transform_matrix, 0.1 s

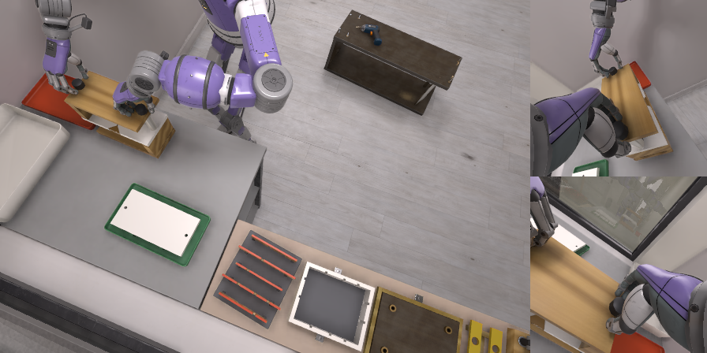R 516 -67 990, -1 0 -100, 94 35 -1, 44, tips 16 17 124, 21 77 125, 4 77 125, -13 76 122. L 439 144 990, -1 1 -100, -54 84 2, 44, tips 15 -17 124, 21 -76 126, 3 -76 125, -13 -77 122. Base. Camera 557 739 1721, -28 -22 -94, -68 73 3
right matrix: -0.348 0.937 -0.009 0.516 0.937 0.348 0.000 -0.067 0.003 -0.009 -1.000 0.990; gripper: 0.044; thumb: 0.016 0.017 0.124; index: 0.021 0.077 0.125; middle: 0.004 0.077 0.125; ring: -0.013 0.076 0.122
left matrix: -0.844 -0.536 -0.007 0.439 -0.536 0.844 0.015 0.144 -0.002 0.016 -1.000 0.990; gripper: 0.044; thumb: 0.015 -0.017 0.124; index: 0.021 -0.076 0.126; middle: 0.003 -0.076 0.125; ring: -0.013 -0.077 0.122
base: 0.000 0.000 0.000

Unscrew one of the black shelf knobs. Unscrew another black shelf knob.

right matrix: 0.124 0.992 -0.007 0.518 0.992 -0.124 -0.005 -0.066 -0.006 -0.006 -1.000 0.991; thumb: 0.015 0.017 0.124; index: 0.021 0.076 0.125
left matrix: -0.995 -0.095 -0.007 0.439 -0.095 0.995 0.006 0.145 0.006 0.007 -1.000 0.991; index: 0.021 -0.075 0.126
